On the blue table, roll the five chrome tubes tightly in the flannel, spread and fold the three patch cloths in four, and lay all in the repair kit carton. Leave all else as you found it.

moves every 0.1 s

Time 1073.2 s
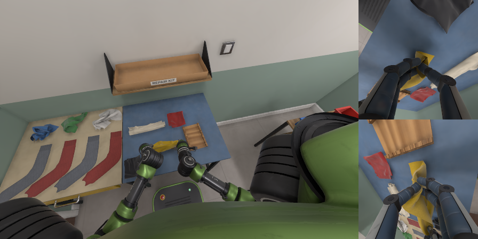C558 R502698324488590542508543410000t500498645i512506647m488504647e584647241 L459698313502598522421488560000t500507646i512497646m488496647e436652213

R503519487500499499500 L503519486495497500500
R503519487500499499500 L504519486495497500500
R503519488500499498500 L503519486495498500500
R503520488 L503519487495498500500
R503520488500499499500 L503519487495498500500
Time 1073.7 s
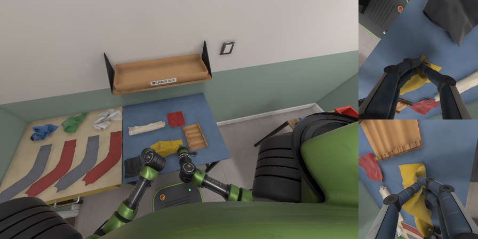C558 R504707319489590542510543411000t500498645i512506647m488504647e587646243 L460707307501599514419492558000t500507646i512497646m488496647e434651213

R503520488500498499500 L503519487495497500500
R502519489 L503519487495497501500
R502519489500499499500 L503519488496497501500
R502518490500499499500 L503518489496498501500
R502514492 L502514491496499500500
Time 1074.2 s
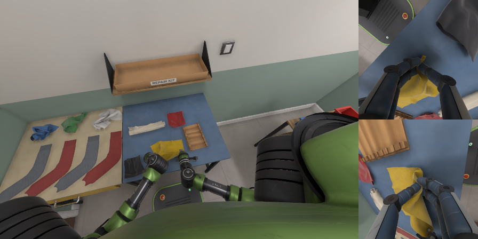C558 R505715314490590543512544411000t500498645i512506647m488504647e589646246 L462716302499600508417495555000t500507646i512497646m488496647e434652214

R501510494500499499500 L501510493497499500500
R501506497 L500506496
hold
hold
hold
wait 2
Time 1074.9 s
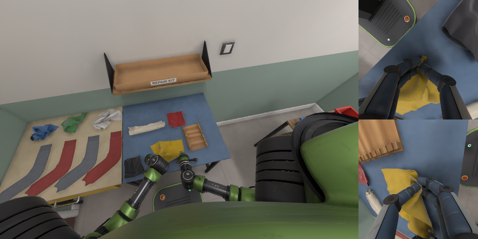C558 R505718313490590542514543411000t500498645i512506647m488504647e589646247 L462718301499600505416496555000t500507646i512497646m488496647e434652214

hold
L499500500
R499500499
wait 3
R501501498t500527482i500478488m500477487
R501501497t500516489i500487492m500487492
R502502495t500493498i500506498m500507498
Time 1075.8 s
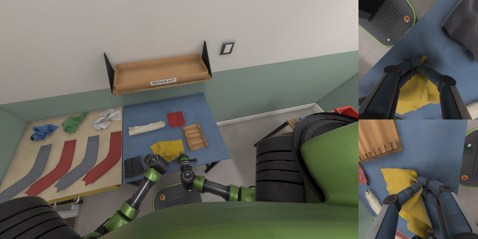C558 R505719312490590542514543411000t500498645i512506647m488504647e590646247 L462718301499600505416496555000t500507646i512497646m488496647e434652214

R502501494t500477500i500515499m500517499
R502501493t500476501i500518500
R501499493t500479502i500518501m500520501
R501498493t500491501i500510501m500511501
R501497493t500497500i500504500
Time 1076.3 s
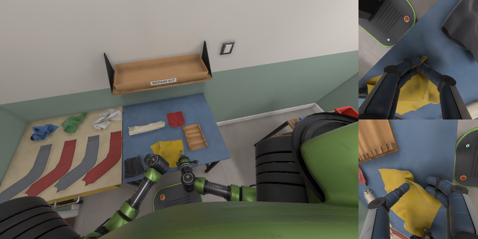C558 R506719310490590542514543411036t500473646i512526646m488525647e591645249 L462718301499600505416496555000t500507646i512497646m488496647e434652214

R502494494
R503491496t500501500
R503488498499500500500
R502486500498500499500
R502481502495500499500
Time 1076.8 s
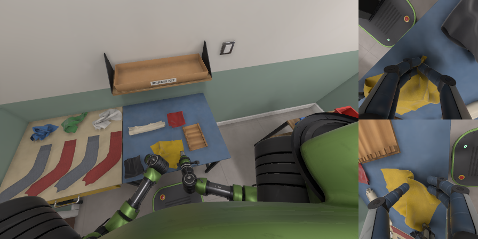C558 R507715308490590541514542411036t500473646i512526646m488526647e594644249 L462718301499600505416496555000t500507646i512497646m488496647e434652214

R502477505493500498500
R501476509490501498500
R498478513488501497500
R496482519486502497500
R494486524486502497500
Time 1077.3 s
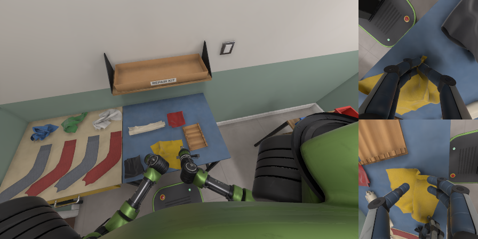C558 R507706312494596527514527405036t500473646i512526646m488526647e588645241 L462718301499600505416496555000t500507646i512497646m488496647e434652215

R493489527486502498500
R493492528488501498500
R495495524490501498500
R496497518493501498500
R498498510
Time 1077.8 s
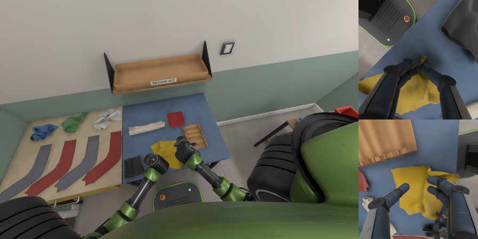C558 R505703323498600509512510401036t500473646i512526646m488526647e572651242 L462718301499600505416496555000t500507646i512497646m488496647e434652214

hold
hold
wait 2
R500500499
hold
hold
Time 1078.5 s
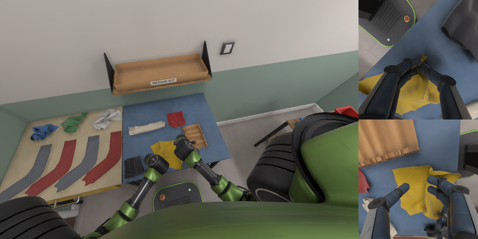C558 R504703324498600509512509401036t500473646i512526646m488526647e571651243 L462718301499600505416496555000t500507646i512497646m488496647e434652214

hold
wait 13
R496500501 L500499499500501499500
R491501503 L499499499501502498500
R484502505499500500500 L498500499501504497500
R479503506498500500500 L498500499501506496500
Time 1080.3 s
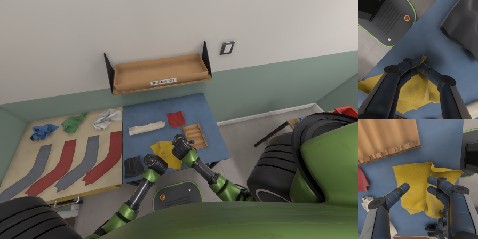C558 R502703325499600508512508401036t500473646i512526646m488526647e569652245 L461718300501600506417498556000t500507646i512497646m488496647e434651213

R474504508498500500500 L498500499501508496500
R472505508498500499500 L498500499501508495500
R470506508498500499500 L498500499501509495500
R470506507498500500500 L498499499501509494500
R470507506498500500500 L498499499502509494500
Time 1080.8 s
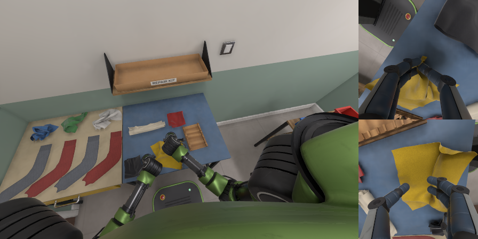C558 R490706328500600505512505401036t500473646i512526646m488526647e559654254 L461718300509599506425503566000t500507646i512497646m488496647e434650208

R470508505498500500500 L498500498502508495500
R470509504498500500500 L499500499502507495500
R470509503498500500500 L499499499502507495500
R471510502498500500500 L499500499501507495500
R471511502498500500500 L499500498501506496500
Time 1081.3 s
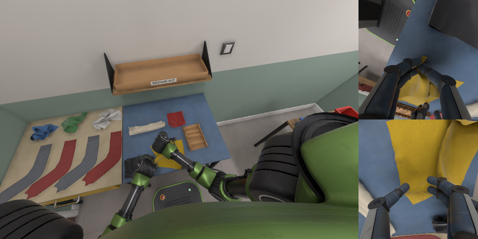C558 R475711330500600501512501401036t500473646i512526646m488526647e549654262 L460719300518598507435507575000t500507646i512498646m488496647e435649203

R472513501498500500500 L499500499501507495500
R474515501498500500500 L499500498501507495500
R482518501498500500500 L499500499501506495500
R490521500 L500500499501504497500
R497519500 L500499499501503498500
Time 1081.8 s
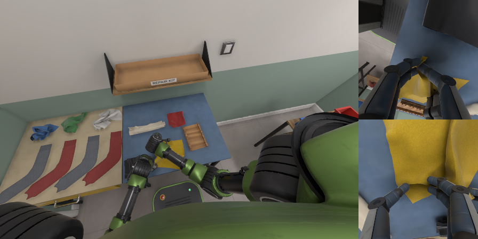C558 R467718331501600499512499401036t500473646i512526646m488526647e541653267 L460719300525597506442510581000t500507646i512498646m488496647e438648200

R500515500
R500509501
R500504503
R499502506t500499500 L501500500
R498501510
